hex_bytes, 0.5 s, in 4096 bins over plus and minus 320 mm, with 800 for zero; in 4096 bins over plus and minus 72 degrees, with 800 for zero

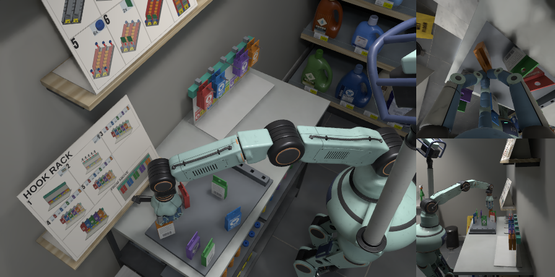R -130 1206 615, 1 100 0, 51 0 86, 0, tips 0 -5 144, 7 6 145, -6 2 144. Base. Camera 2184, 0 79 62, 100 0 0

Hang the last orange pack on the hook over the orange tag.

80788353B804805759B458008008007FB800808800800800800800800
